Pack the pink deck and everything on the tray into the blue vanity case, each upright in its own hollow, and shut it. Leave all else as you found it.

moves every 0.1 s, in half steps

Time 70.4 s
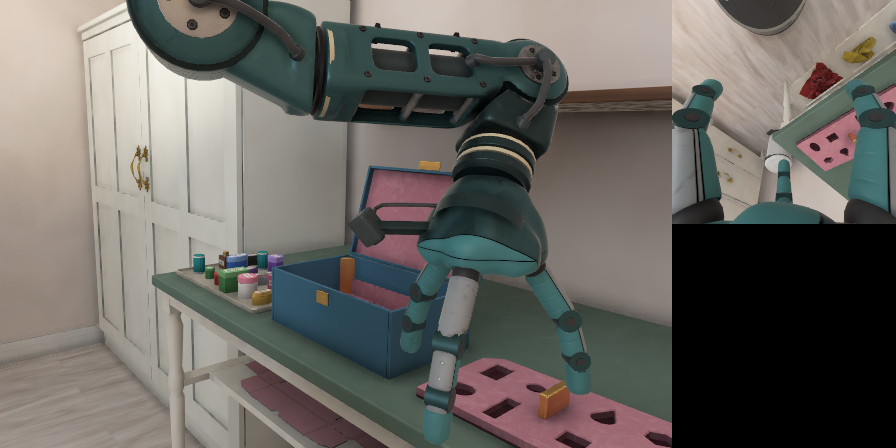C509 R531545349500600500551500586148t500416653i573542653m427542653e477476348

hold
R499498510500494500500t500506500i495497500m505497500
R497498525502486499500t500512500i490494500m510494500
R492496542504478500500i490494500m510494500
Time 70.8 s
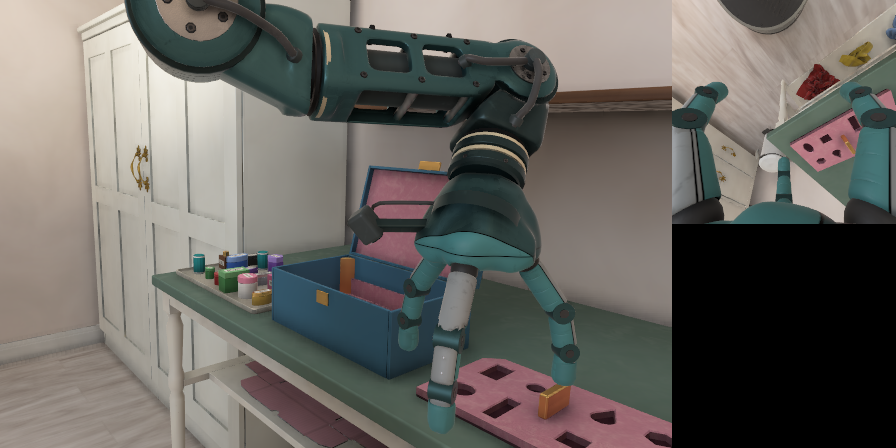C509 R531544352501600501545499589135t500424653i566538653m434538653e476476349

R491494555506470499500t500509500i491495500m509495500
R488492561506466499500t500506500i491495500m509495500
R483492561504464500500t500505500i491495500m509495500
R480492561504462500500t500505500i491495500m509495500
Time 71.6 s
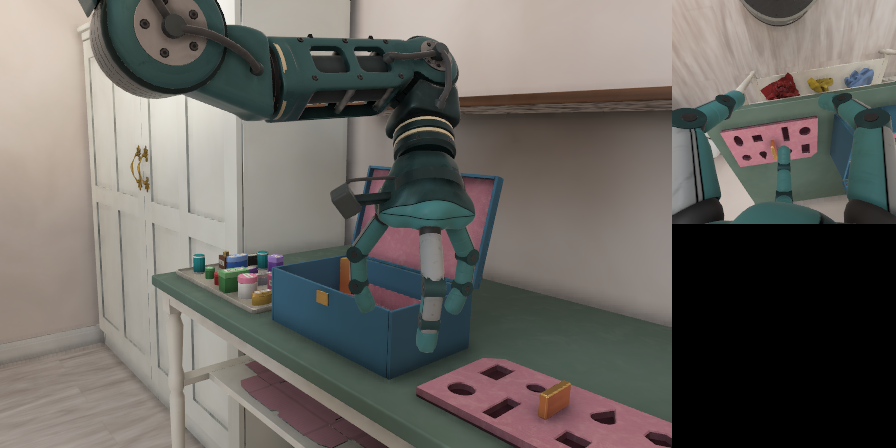C509 R523540379499600508493492599091t500442653i545526653m456526653e467479356

R468490552503464501500t500508500i490494500m510494500
R467490550503462501500t500508500i490494500m510494500
R467488550503462501500t500508500i495497500m505497500
R463488548503464501500t500511500i496498500m504498500
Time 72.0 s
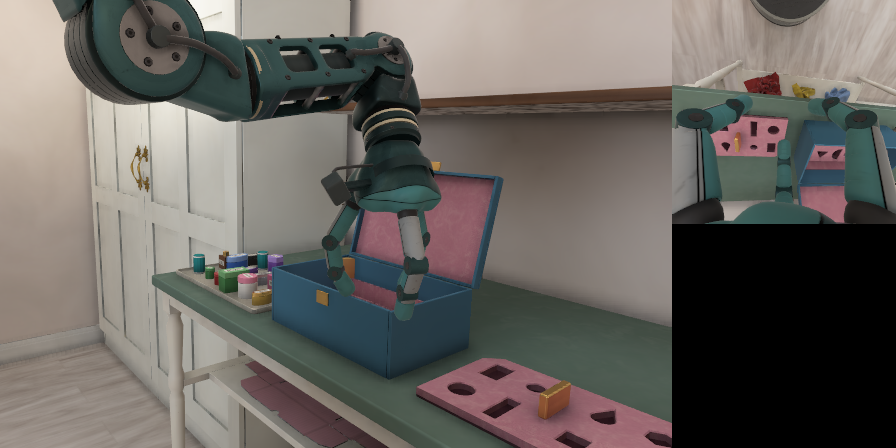C509 R515538390496600508465491593070t500451653i535520653m465520653e461480358

R459488545502464499500t500512500
R460488543502462499500t500506498i490494497m510494497
R461486540502462499500t500502500i499499500m501499500
R460486538502464499500t500504499i496498499m503498499
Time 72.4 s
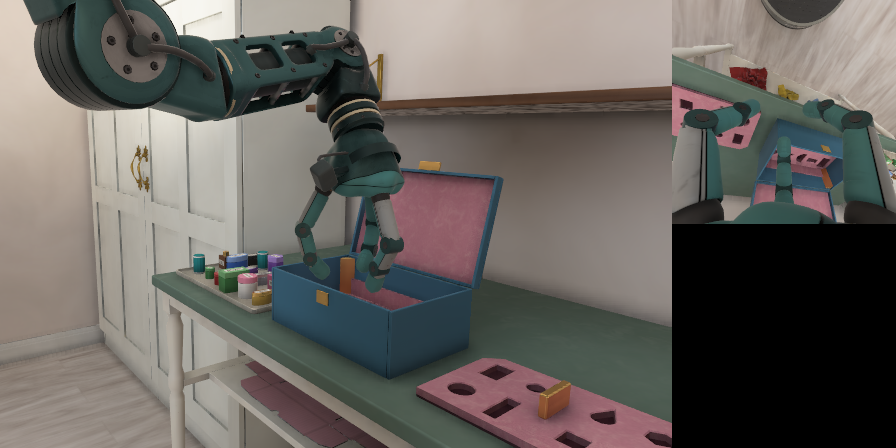C509 R506535399495600508441491580056t500459652i530517652m470517652e456482359

R456486536500464500500t500502501i504502501m496502501
R455486534500464500500
R456486531499464498500
R456486528499462498500
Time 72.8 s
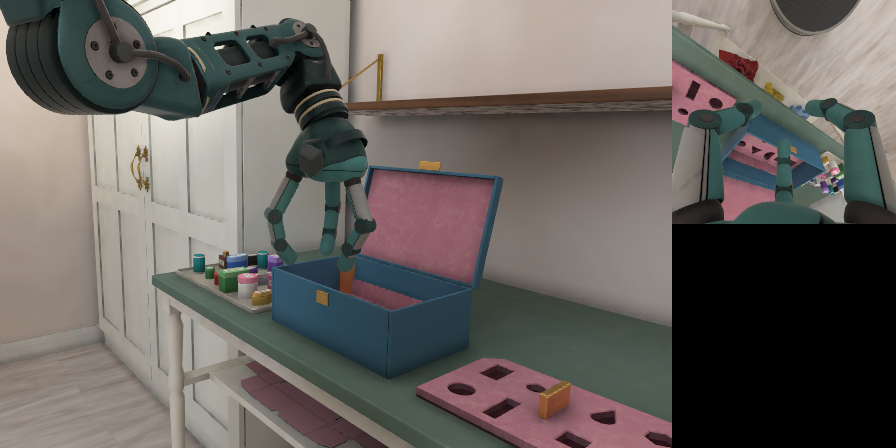C509 R498532405494600506423492564059t500462653i533519652m468519652e451483359

R455486527499462498500
R454484525501464497500
R453484523500464496500
R453484519498464497500
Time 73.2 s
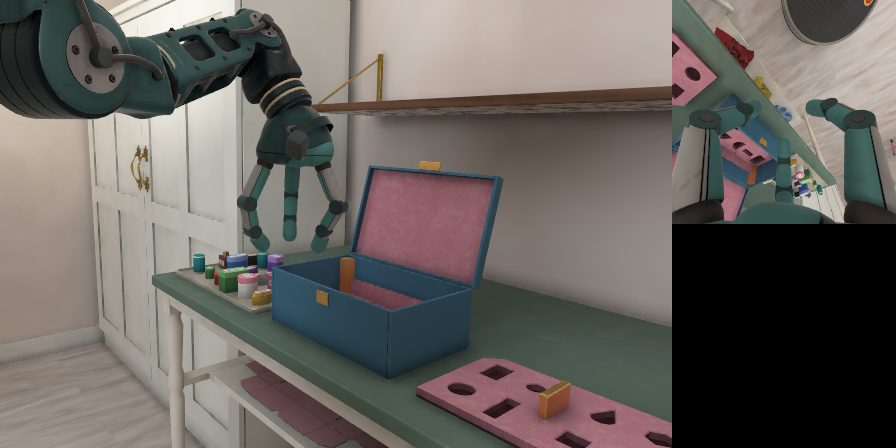C509 R487529411496600503407495537059t500462653i533519652m467519652e446484357

R455484518498464497500
R456482517498464497500
R457482514498464497500
R461486509498468497500
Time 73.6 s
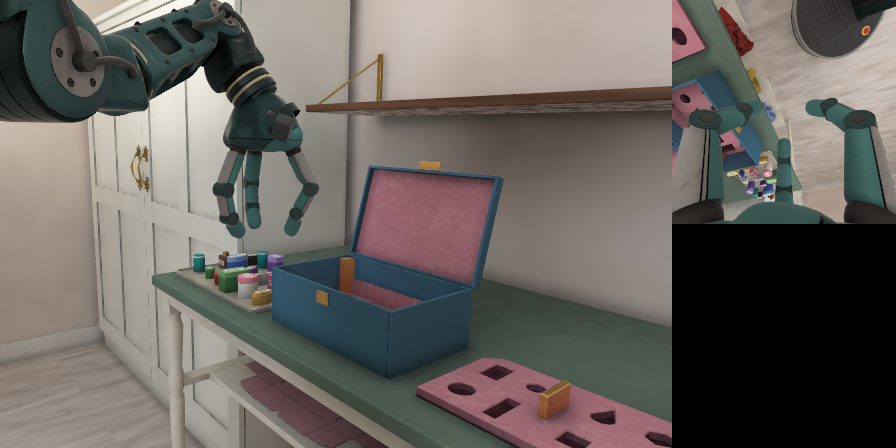C509 R478525414498600501401498514059t500462653i533519652m467519652e442484355

R467488508498476497500
R480492505499484498500
hold
hold
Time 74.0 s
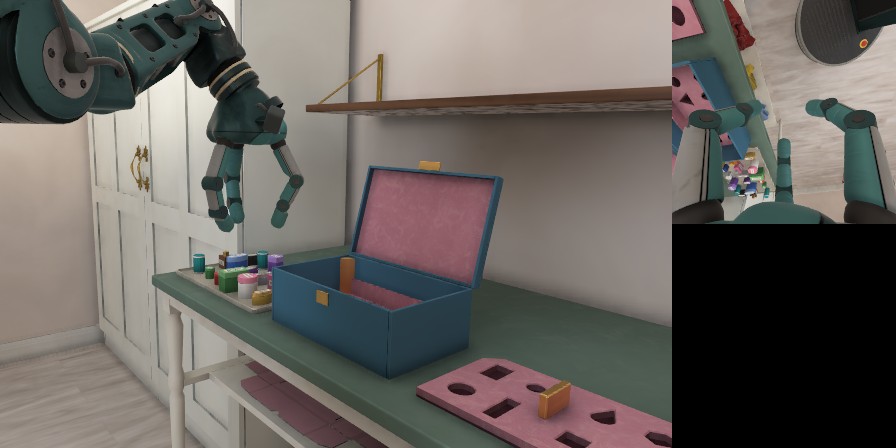C509 R474523415500600500400500501059t500462653i533519652m467519652e441485354

hold
R500500500
B500500501
B500500507
B500500517
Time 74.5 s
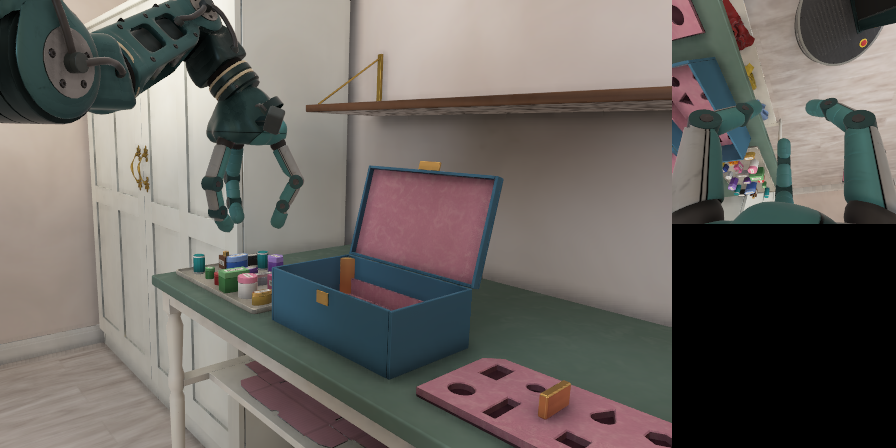C509 R473523415500600500400500500059t500462653i533519652m467519652e441485354

B500500529
R498500501 B500500540
B500500551
B500500559
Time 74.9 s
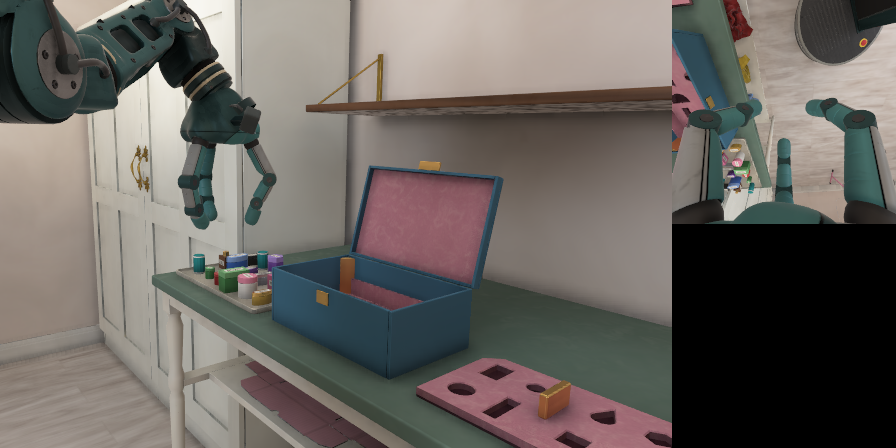C509 R464524419500600500400500491059t500462653i533519652m467519652e437485355

R498500501 B500500566
B500500571
B500500576
B500500578
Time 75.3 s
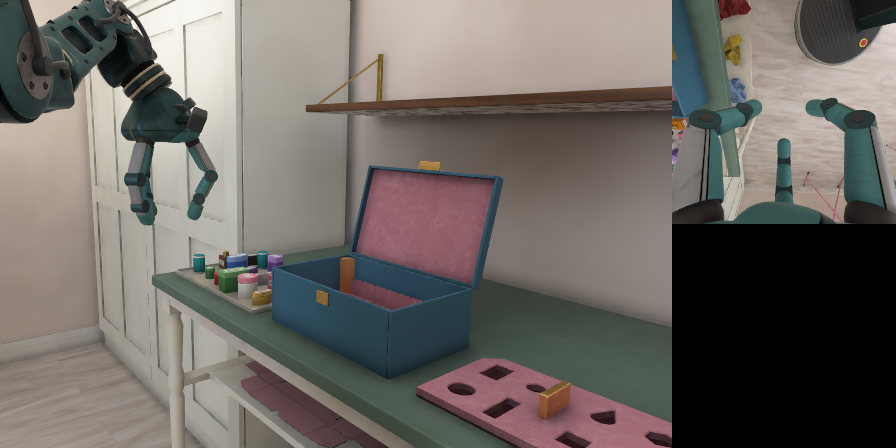C509 R443524425500600500404500471059t500462653i533519652m467519652e429485357

B500500579
B500500577
B500500574
B500500570
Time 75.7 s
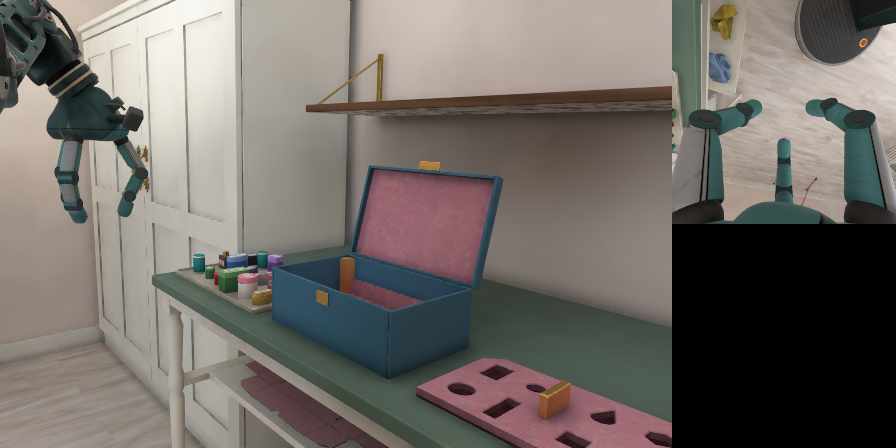C509 R416524426500600500415500448059t500462653i533519652m467519652e421485357

B500500564
B500500556
B500500547
B500500536
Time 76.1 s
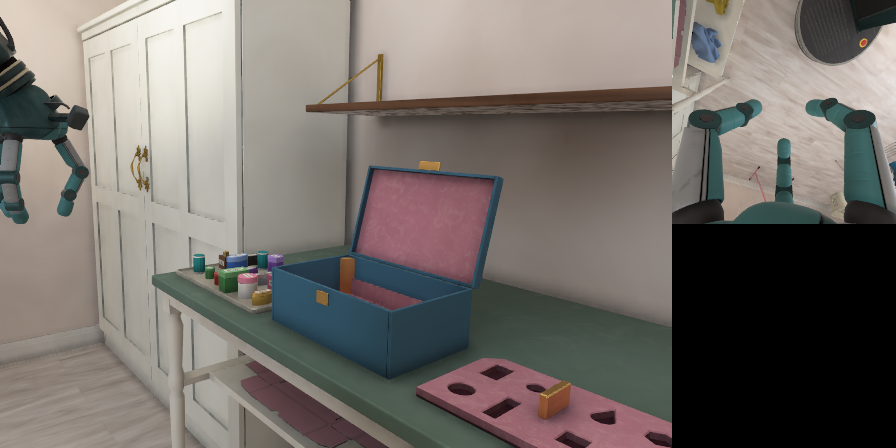C509 R398524422500600500425500434059t500462653i533519652m467519652e415485355

R502500500 B500500526
B500500514
R504500501 B501500504
B507500499
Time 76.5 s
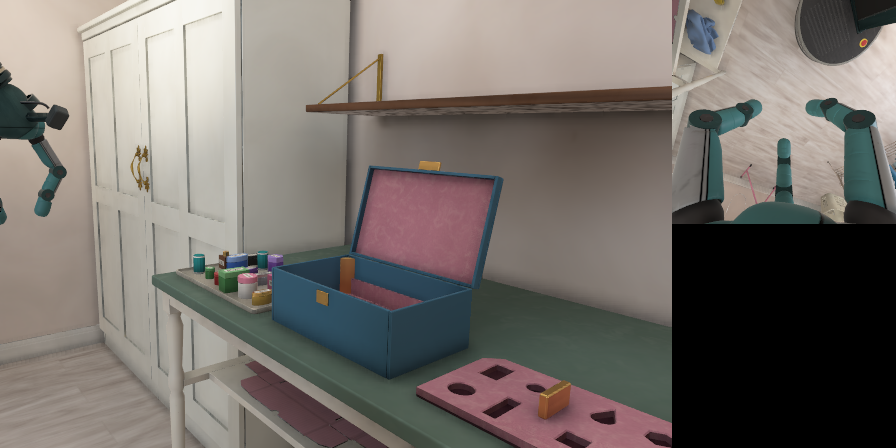C509 R393523421500600500429500430059t500462653i533519652m467519652e413485354

B515500499
R499502504500500500500 B523500500
B530500500
R497502505 B538500500
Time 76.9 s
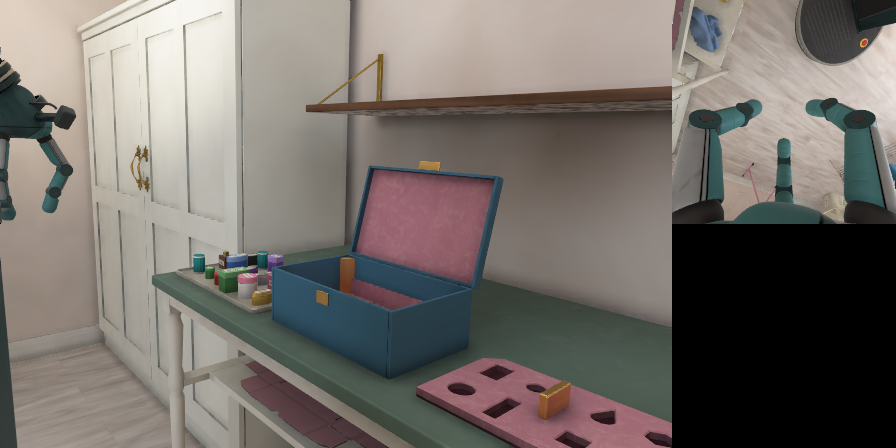C509 R391523429500600500429500430059t500462653i533519652m467519652e411485363

B545500500
B551500500
B556500500
B561500500
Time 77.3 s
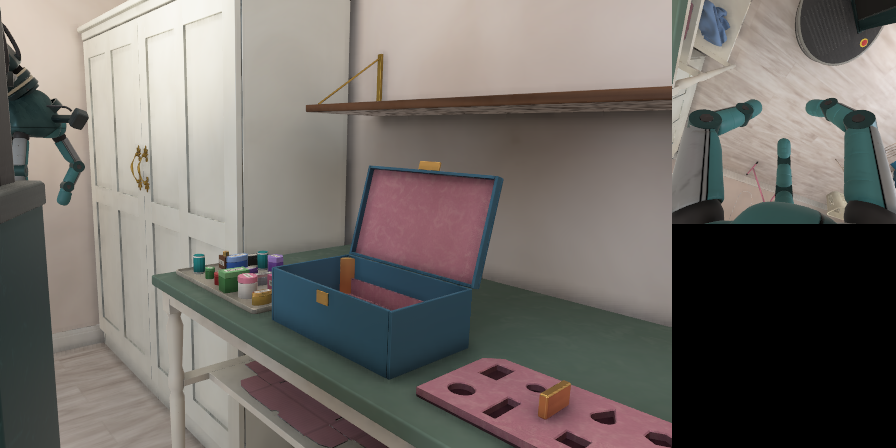C509 R385523450500600500429500430059t500462653i533519652m467519652e405485384

B565500500
B568500501
B570500501
B571500500
